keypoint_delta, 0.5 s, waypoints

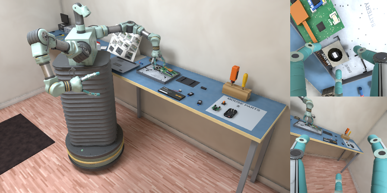R -305 689 1264, 86 8 50, 49 4 -87, 142, tips 0 -82 147, 71 41 147, -71 41 147. L 102 917 1973, 8 100 -6, -67 1 -74, 85, tips 0 48 146, 49 -25 146, -42 -24 146. Base. Camera 1788, 0 53 85, 100 1 0

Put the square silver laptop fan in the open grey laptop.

R500500499 L503482499483500516478502509t500500501i492501500m500500500 B500501500
